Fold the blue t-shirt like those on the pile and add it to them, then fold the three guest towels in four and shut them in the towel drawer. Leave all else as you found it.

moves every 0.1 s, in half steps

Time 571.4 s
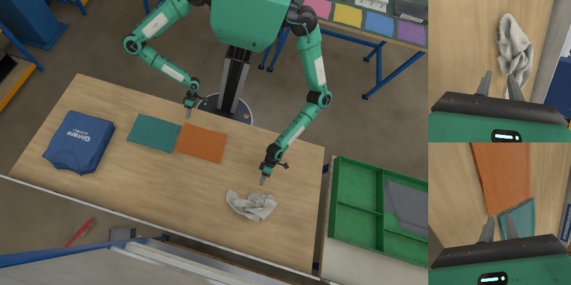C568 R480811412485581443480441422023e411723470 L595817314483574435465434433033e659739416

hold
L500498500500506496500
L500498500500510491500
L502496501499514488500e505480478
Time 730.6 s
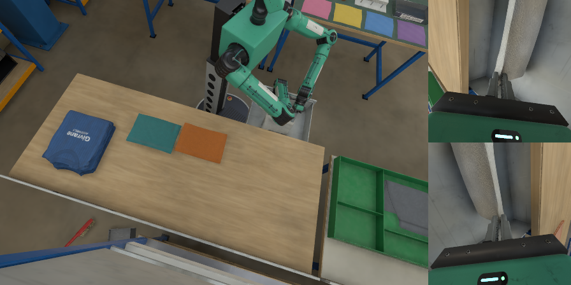C568 R622837441484575436481434428006e613754396 L661838431483575436519567572007e699755544

R486474458489502503500e509460484 L487472461490500501500
R488476459489502503500e501472482 L487476461490500501500
R487480461492500502500e504466484 L487480461490498501500
R488484464492500502500e509460491 L487482461490498501500
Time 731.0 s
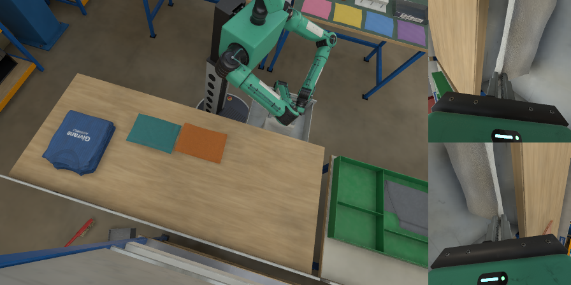C568 R620831432482569430483428433006e614746392 L659832421482569430518572567007e698757540

R489488469e507466492 L488488471493500501500
R492490477495500502500 L494492478495500502500
L495496488
hold
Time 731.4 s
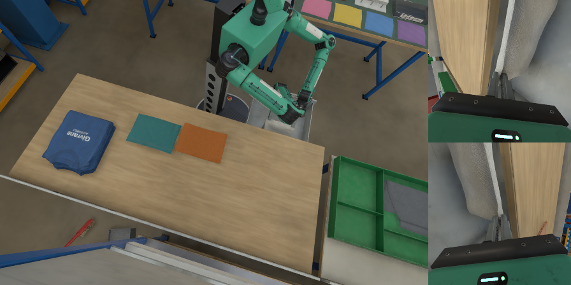C568 R619829427481567428483425435006e615741391 L658831416481567428517575565007e697759537

hold
hold
hold
hold
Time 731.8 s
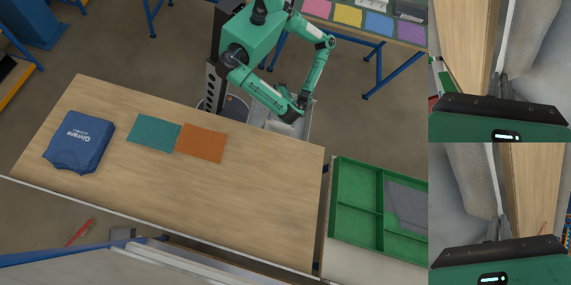C568 R619829427481567428483425436006e615742391 L658831416481567428517575565007e697759537

R495500497 L496498498
hold
L496498498
hold
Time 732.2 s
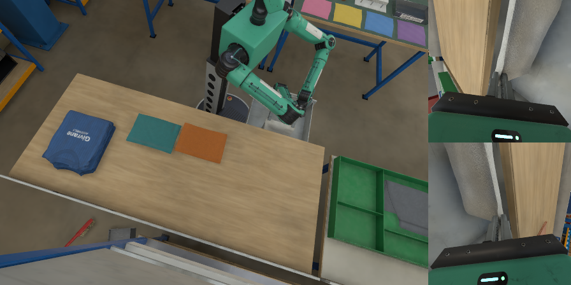C568 R618830426481567428483425436006e615742391 L657831416481567428517575565007e697759537

hold
hold
hold
hold
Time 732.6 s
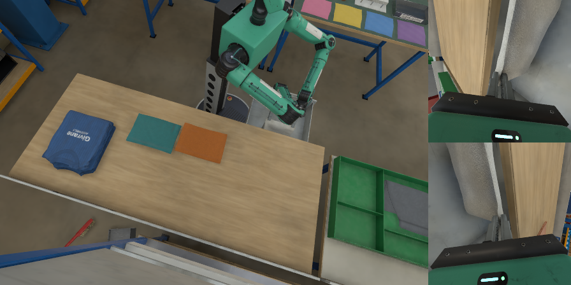C568 R618830426481567428483425436006e615742391 L657831416481567428517575565007e697759537

hold
hold
hold
R498504499 L497504501
